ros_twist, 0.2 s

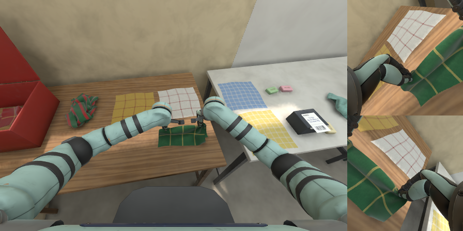R 472 -132 874, -21 -3 -98, 97 12 -21, 0, tips 12 34 104, 17 36 103, 5 41 106. L 450 41 874, -21 -2 -98, -97 -13 21, 0, tips 14 -32 105, 18 -40 105, 3 -41 106. Base. Head 0 52. Camera 85 0 1475, 59 0 -81, 0 -100 0

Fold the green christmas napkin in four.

right_twist: {linear: {x: 0.052, y: 0.008, z: -0.046}, angular: {x: 0.01, y: 0.14, z: 0.00}}
right_gripper: {position: 0.000}
right_thumb: {thumb_x: 0.000, thumb_y: 0.000, thumb_z: 0.000}
right_index: {index_x: 0.000, index_y: 0.000, index_z: 0.000}
right_middle: {middle_x: 0.000, middle_y: 0.000, middle_z: 0.000}
left_twist: {linear: {x: 0.057, y: 0.006, z: -0.049}, angular: {x: -0.04, y: 0.17, z: 0.00}}
left_gripper: {position: 0.000}
left_thumb: {thumb_x: 0.000, thumb_y: 0.000, thumb_z: 0.000}
left_index: {index_x: 0.000, index_y: 0.000, index_z: 0.000}
left_middle: {middle_x: 0.000, middle_y: 0.000, middle_z: 0.000}
cmd_vel: {linear: {x: 0.000, y: 0.000}, angular: {z: 0.00}}
head: {pan: 0.00, tilt: 0.00}
